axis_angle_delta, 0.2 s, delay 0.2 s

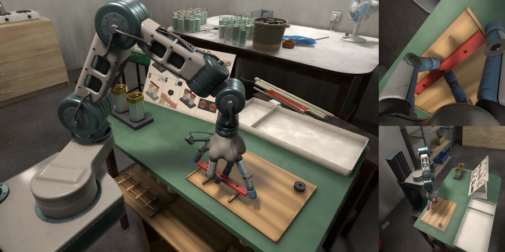R 376 -269 66, 0 0 -100, 99 -16 0, 18, tips 0 -18 157, 103 0 153, 0 19 158, -105 0 152. Base. Camera -123 -501 602, 68 48 -55, 58 -82 0

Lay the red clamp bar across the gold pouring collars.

position: 0.6 2.3 1.5; gripper: 0.3; thumb: 0.0 0.5 -0.2; index: -0.1 0.0 0.1; middle: 0.0 -0.8 -0.3; ring: 0.3 0.0 0.1
base: 0.0 0.0 0.0
